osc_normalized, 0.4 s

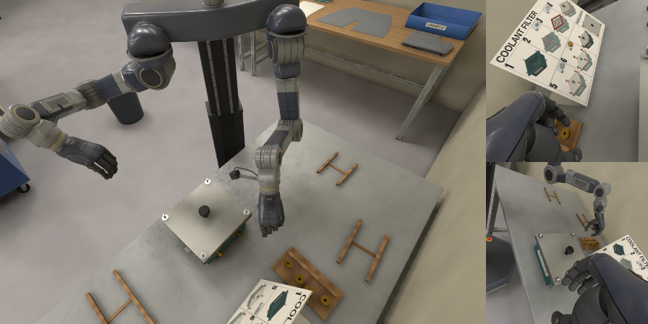R 267 -436 322, 0 -1 -100, 26 97 -1, 40, tips 15 19 124, 21 74 126, 4 74 125, -13 75 122, -28 76 109. L 502 23 155, 0 0 -100, -98 22 0, 21, tips 15 -21 124, 16 -72 125, 6 -43 73, -10 -40 65, -21 -39 59. Base. Camera 855 -88 916, -64 10 -76, 22 97 -5

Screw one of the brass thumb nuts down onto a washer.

[0.000, 0.000, 0.000, 0.000, 0.000, 0.000, 0.17, 0.000, 0.000, 0.000, 0.000, 0.000, 0.000, 0.000, 0.000, 0.000, 0.000, 0.000, 0.000, 0.000, 0.000, 0.000, 0.378, 0.241, -0.251, -0.003, 0.000, 0.312, 0.47, 0.000, 0.000, 0.000, 0.001, -0.014, -0.002, 0.000, 0.000, 0.000, 0.000, 0.000, 0.000, 0.000, 0.006, 0.003, 0.000, 0.000, 0.000]
